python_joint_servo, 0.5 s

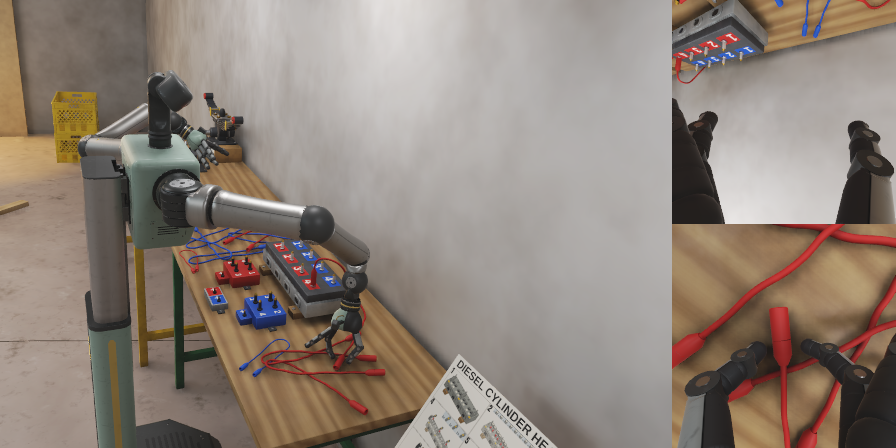R joints 94 40 -129 83 -70 6 1, 499 -389 23, -19 -20 -96, -66 75 -2, 33, tips 0 -27 145, 23 103 129, 0 24 147, -23 102 129. L joints 111 128 -82 117 -69 34 -26, 361 523 374, 73 -43 -54, 51 86 0, 126, tips 0 76 145, 23 -100 131, 0 -74 147, -23 -103 129. Torso joints 830. Base. Camera -190 -1624 1026, 42 82 -38, 90 -42 9
right.servo_j([1.637, 0.704, -2.256, 1.448, -1.213, 0.108, 0.014])
right.gripper.move(0.033)
right.move_thumb(0.000, -0.027, 0.145)
right.move_index(0.023, 0.103, 0.129)
right.move_middle(0.000, 0.024, 0.147)
right.move_ring(-0.023, 0.102, 0.129)
left.servo_j([1.937, 2.227, -1.430, 2.045, -1.197, 0.589, -0.453])
left.gripper.move(0.126)
left.move_thumb(0.000, 0.076, 0.145)
left.move_index(0.023, -0.100, 0.131)
left.move_middle(0.000, -0.074, 0.147)
left.move_ring(-0.023, -0.103, 0.129)
torso.move(0.830)
base.move(0.000, 0.000, 0.000)

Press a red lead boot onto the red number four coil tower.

right.servo_j([1.636, 0.704, -2.257, 1.448, -1.212, 0.106, 0.014])
right.gripper.move(0.023)
right.move_thumb(0.000, -0.022, 0.145)
right.move_index(0.023, 0.102, 0.129)
right.move_middle(0.000, 0.018, 0.147)
left.move_index(0.023, -0.102, 0.129)
